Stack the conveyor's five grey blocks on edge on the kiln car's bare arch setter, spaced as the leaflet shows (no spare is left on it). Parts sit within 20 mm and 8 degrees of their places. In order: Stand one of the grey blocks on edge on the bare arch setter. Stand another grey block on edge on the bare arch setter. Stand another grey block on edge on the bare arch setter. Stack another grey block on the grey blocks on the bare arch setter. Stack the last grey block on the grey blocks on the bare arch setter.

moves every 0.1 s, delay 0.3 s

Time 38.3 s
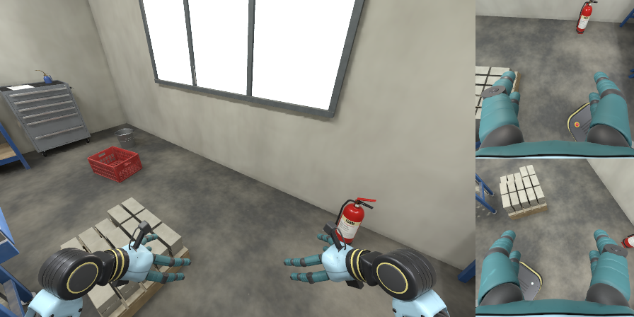C531 R549623328460571558583500556112t519434631i519566631m481566631r481434631e582623231 L453623328540571558582500443112t519566631i519434631m481434631r481566631e419623232 E500531

B565483519
B563483518
B562483518
B561484518
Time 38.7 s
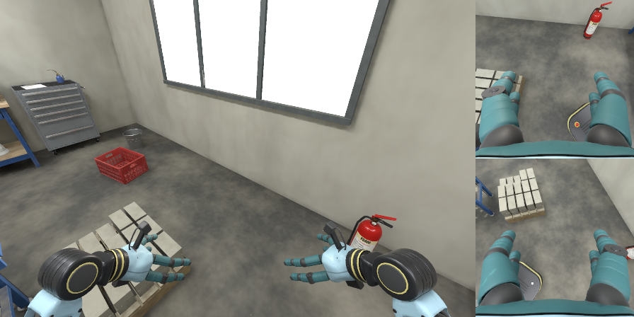C531 R549623328460571558583500556112t519434631i519566631m481566631r481434631e582623231 L453623328540571558582500443112t519566631i519434631m481434631r481566631e419623232 E500531

B559484517
B557484516
B555485516
B552486515
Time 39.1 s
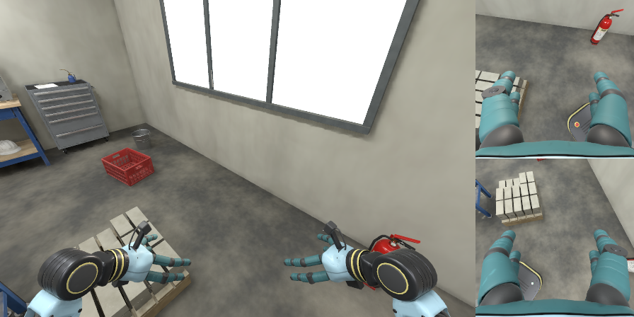C531 R548623328460571558583500556112t519434631i519566631m481566631r481434631e582623231 L453623328540571558582500443112t519566631i519434631m481434631r481566631e419623232 E500531

B550486514
B548487514
B545487513
B542488512
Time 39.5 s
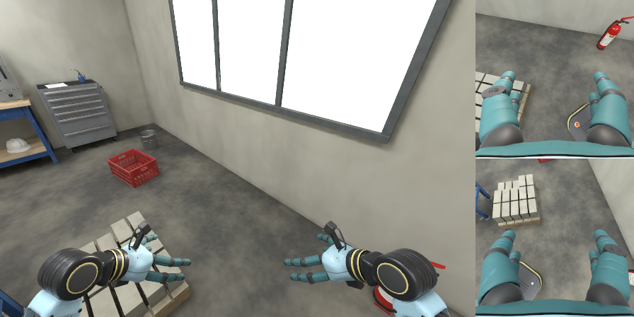C531 R548623327460571558583500556112t519434631i519566631m481566631r481434631e582623231 L453623328540571558582500443112t519566631i519434631m481434631r481566631e419623231 E500531

B540489511
B537490511
B533491510
B530492509
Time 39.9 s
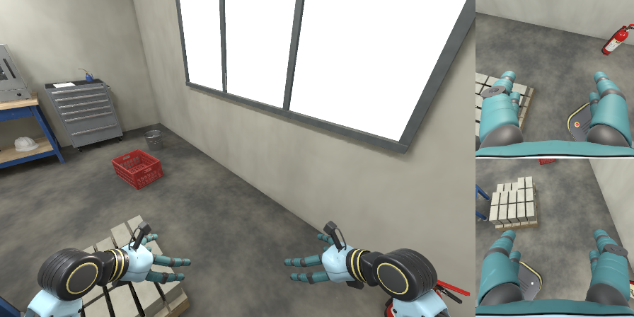C531 R549623327460571558583500556112t519434631i519566631m481566631r481434631e582623231 L453623328540571558582500443112t519566631i519434631m481434631r481566631e419623231 E500531

B527492508
B524493507
B520494505
B516495504
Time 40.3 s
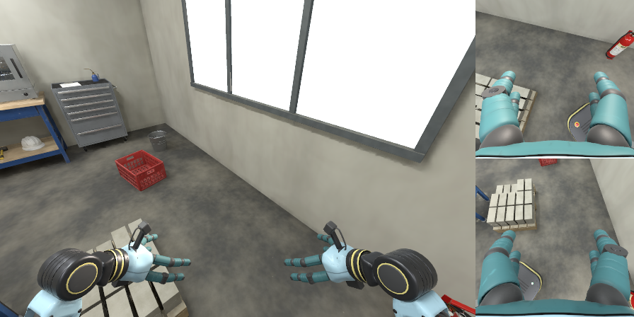C531 R548623327460571558583500556112t519434631i519566631m481566631r481434631e582623232 L453623328540571558582500443112t519566631i519434631m481434631r481566631e419623233 E500531

B513496504
B510498503
B506499502
hold
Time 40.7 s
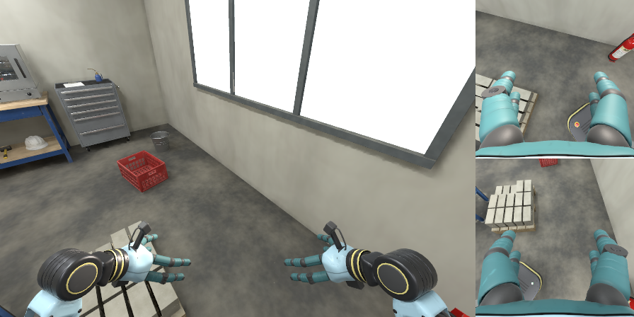C531 R548623327460571558583500556112t519434631i519566631m481566631r481434631e582623230 L453623328540571558582500443112t519566631i519434631m481434631r481566631e419623231 E500531

hold
hold
B501500500
B504498502
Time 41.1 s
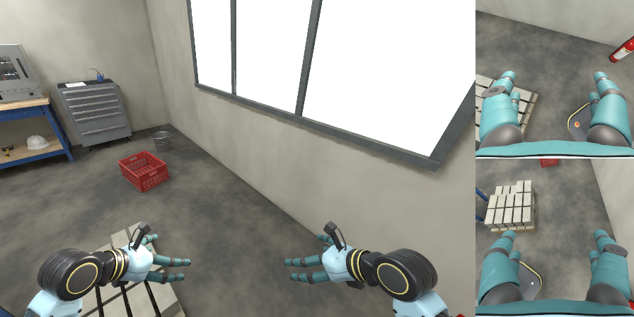C531 R549623327460571558583500556112t519434631i519566631m481566631r481434631e582623230 L453623328540571558582500443112t519566631i519434631m481434631r481566631e419623231 E500531

B507497503
B511495505
B515493507
B519491509
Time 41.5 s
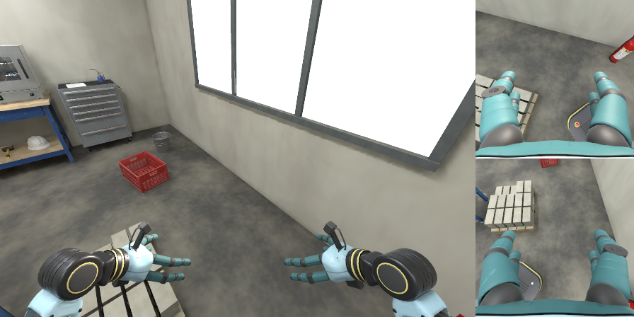C531 R549623328460571558583500556112t519434631i519566631m481566631r481434631e582623232 L453623328540571558582500443112t519566631i519434631m481434631r481566631e419623233 E500531

B523490510
B527489511
B530487513
B533486515
